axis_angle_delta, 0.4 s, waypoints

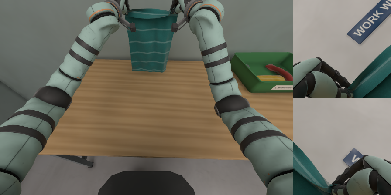R 729 -112 407, 80 22 -56, 54 14 83, 0, tips 14 33 105, 19 42 105, 2 38 106. L 731 84 406, 82 -13 -56, -56 8 -83, 0, tips 13 -31 106, 18 -44 106, 1 -43 105. Base. Head 0 43. Camera 154 0 541, 62 0 -79, 0 -100 0

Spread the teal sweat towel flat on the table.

right position: 0.0 0.0 -1.1; rotation: -0.86 0.52 0.00 0.6; thumb: 0.2 2.8 -1.3; index: -0.3 -1.7 -0.9; middle: 0.3 -0.9 -0.6
left position: 0.1 0.1 -1.1; rotation: 0.47 0.88 0.03 0.6; thumb: 0.3 -3.0 -1.4; index: -0.3 1.9 -0.9; middle: 0.3 0.8 -0.5
